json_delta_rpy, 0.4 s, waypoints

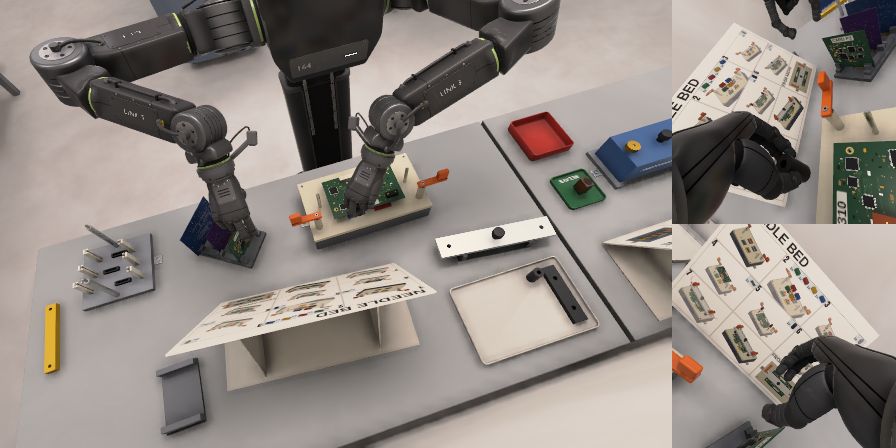R 468 -281 191, 0 0 -100, 100 0 0, 36, tips 13 15 105, 20 64 105, 6 64 105, -9 34 55, -18 33 50. L 478 -51 149, 1 0 -100, -63 78 0, 14, tips 13 -25 104, 20 -51 105, 5 -53 105, -8 -34 48, -18 -34 43. Base. Camera 841 -171 794, -46 8 -89, 30 95 -7

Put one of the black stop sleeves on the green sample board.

{"right": {"position": {"x": -0.1, "y": -0.1, "z": 0.2}, "thumb": {"thumb_x": -0.1, "thumb_y": 0.1, "thumb_z": 0.0}, "middle": {"middle_x": 0.0, "middle_y": 0.4, "middle_z": 0.0}, "little": {"little_x": 0.2, "little_y": 0.1, "little_z": 0.0}}, "left": {"position": {"x": -74.9, "y": -72.7, "z": 16.6}, "rotation": {"roll": -0.2, "pitch": 0.4, "yaw": -8.6}, "grip": 0.00, "thumb": {"thumb_x": 1.4, "thumb_y": -13.2, "thumb_z": -4.0}, "index": {"index_x": -1.7, "index_y": 8.2, "index_z": -2.8}, "middle": {"middle_x": -0.1, "middle_y": 5.7, "middle_z": -2.1}, "ring": {"ring_x": -0.1, "ring_y": 0.4, "ring_z": 0.6}, "little": {"little_x": 0.6, "little_y": 0.8, "little_z": 0.6}}, "base": {"forward": 0.0, "left": -0.1, "turn_left": 0.0}}
